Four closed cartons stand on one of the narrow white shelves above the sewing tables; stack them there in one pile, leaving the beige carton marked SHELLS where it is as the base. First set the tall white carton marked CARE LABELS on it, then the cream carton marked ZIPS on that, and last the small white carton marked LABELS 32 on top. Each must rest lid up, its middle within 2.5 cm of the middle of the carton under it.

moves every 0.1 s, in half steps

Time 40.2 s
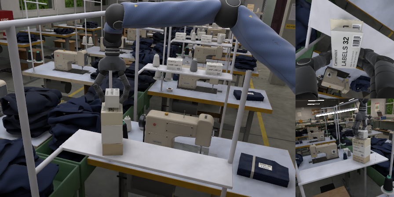C523 R467608498502598483599500511054t500462676i515538678m485538678e580514506

R506506500e492498490
R506506498e492500490
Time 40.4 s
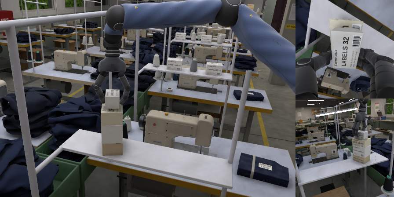C523 R467609498502598483599500511054t500462676i515538678m485538678e580513505

R504504499e492502490
R504504499e490502491
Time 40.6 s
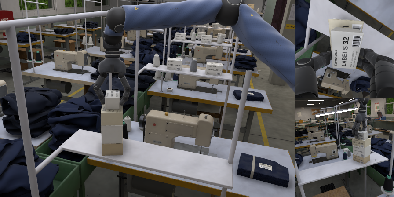C523 R467610498502598482599500511054t500462676i515538678m485538678e580513505

R504504499e491504493
R504506501e492506495
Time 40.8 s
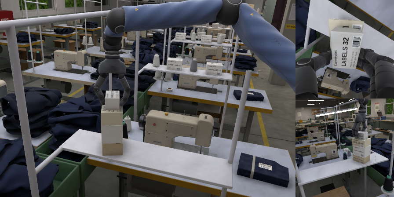C523 R467611498502598483599500511054t500462676i515538678m485538678e580512504

R504496499e488510496
hold
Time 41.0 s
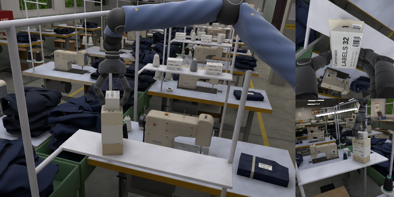C523 R467610498502598483599500511054t500462676i515538678m485538678e580512504

R504496499
hold
